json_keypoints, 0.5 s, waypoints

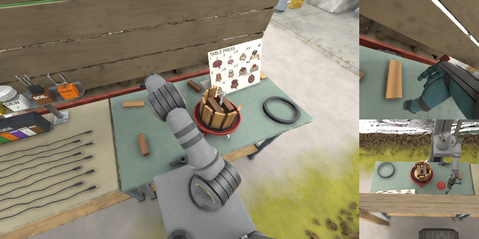R 648 35 117, 8 10 -99, 80 -60 0, 34, tips 13 7 105, 13 71 105, 5 37 62. Base. Camera 8 134 748, 54 -20 -82, -34 -94 0
{"arm": {"points": [638.9, 23.3, 236.5, 626.3, 51.6, 117.4, 670.0, 19.3, 117.5], "thumb": [12.9, 7.1, 104.6], "index": [12.8, 71.2, 105.3], "middle": [5.4, 36.8, 62.1]}, "base": [0.0, 0.0, 0.000]}

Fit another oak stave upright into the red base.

{"arm": {"points": [694.0, 108.3, 167.8, 676.9, 149.6, 53.2, 729.0, 135.3, 53.0], "thumb": [12.9, 5.7, 104.6], "index": [12.8, 72.7, 105.3], "middle": [5.4, 36.6, 61.6]}}
